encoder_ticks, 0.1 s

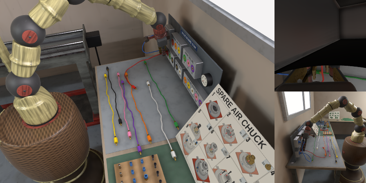R joints -4 28 23 76 32 38 -4, 775 140 861, 29 34 -89, -20 -89 -41, 12. Torso joints 89. Base. Camera 256 -801 1506, 24 71 -66, 91 -40 -9
2005,2363,2313,2909,2411,2481,2003,12,89,0,0,2048

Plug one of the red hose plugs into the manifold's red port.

2005,2363,2314,2911,2411,2479,2002,27,89,0,0,2048
